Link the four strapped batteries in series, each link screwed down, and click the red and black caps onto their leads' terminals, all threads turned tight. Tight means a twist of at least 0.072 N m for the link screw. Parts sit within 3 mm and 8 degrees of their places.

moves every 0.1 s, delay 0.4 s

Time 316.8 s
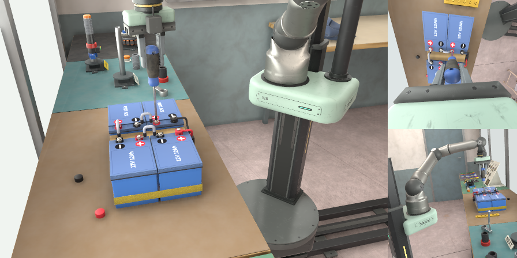C530 R477571446500600500592500539032e567525443

R473507548496453513500e495474521
R473512549498452515500e491473525
R472515549501453517500
R473516548503453518500
R474519547504455519500
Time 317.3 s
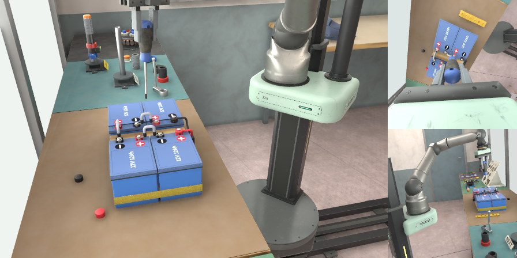C530 R471559457492600494571510570032e565514450

R475524545505459519500e478479535
R478533540506465518500e474488530
R481541535505472516500e470495525
R483544533502482513500e466503521
R483544531500491510500
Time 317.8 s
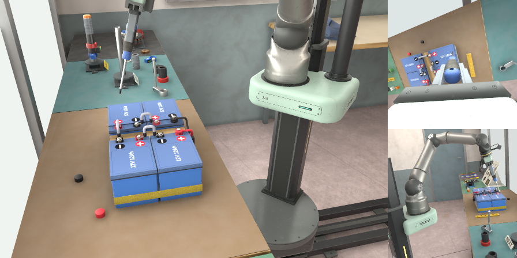C530 R456568484473594479485517597032e557499468

R487542524498497506500
R492538516498499503500
R499531510499500502500
R506525508
R514522510
